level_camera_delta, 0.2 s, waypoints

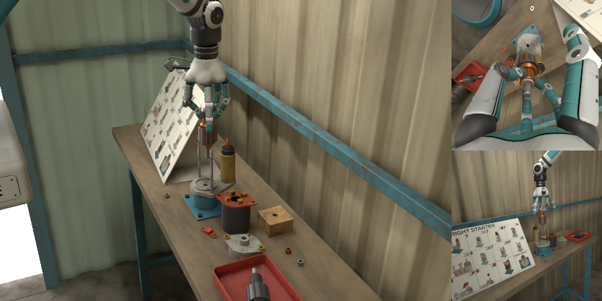R -48 468 1133, 0 100 -1, 92 0 40, 21, tips 0 -17 146, 89 -29 145, 12 16 146, -11 15 146, -89 -29 145. Camera 757, 0 45 89, 100 0 0

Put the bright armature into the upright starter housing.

R493546505500500500485t500528480i500500500m484478483r517478482l500500500
